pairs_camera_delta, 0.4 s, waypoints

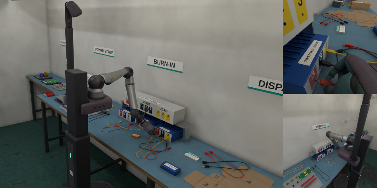R 107 326 1852, 38 72 58, 63 26 -73, 1, tips 15 35 124, 16 57 125, 7 45 63, -10 43 56, -22 42 51. Base. Camera 887, 5 -95 -29

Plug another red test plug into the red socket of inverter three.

position x=+7 y=-2 z=+7 rotation rx=+0.0 ry=+0.1 rz=+0.0 grip=-1 thumb thumb_x=+3 thumb_y=+17 thumb_z=-6 index index_x=+3 index_y=-16 index_z=-6 middle middle_x=+0 middle_y=+0 middle_z=+0 ring ring_x=+0 ring_y=+0 ring_z=+0 little little_x=+0 little_y=+0 little_z=+0 | base forward=+0 left=+0 turn_left=+0.0
